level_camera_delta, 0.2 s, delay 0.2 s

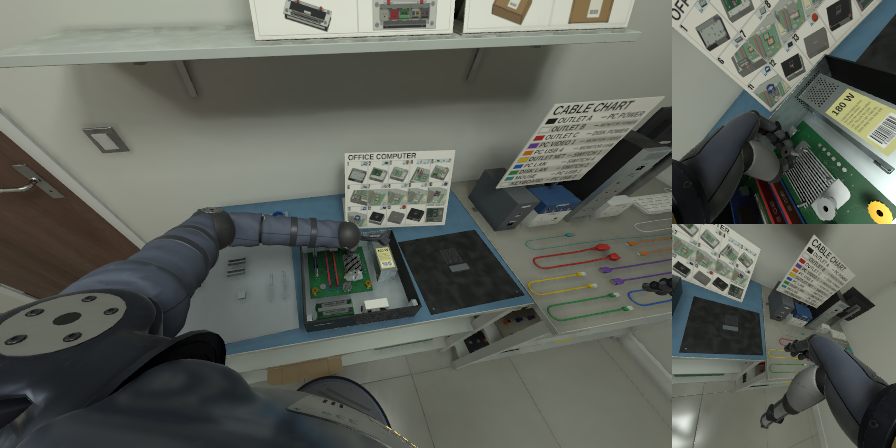R 513 353 107, 0 100 0, 37 0 93, 96, tips 15 -12 123, 21 106 124, 4 106 125, -13 107 122, -28 104 102. L 51 663 440, -2 100 -8, -11 -9 -99, 9, tips 17 -35 123, 24 -59 125, 7 -59 125, -10 -40 59, -21 -39 54. Base. Camera 727, 0 76 65, 100 0 0

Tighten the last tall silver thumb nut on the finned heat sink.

R500501501500500500500 L501500503487590507491t498484494i498507497m499509496r500499497l500499498 B500500500
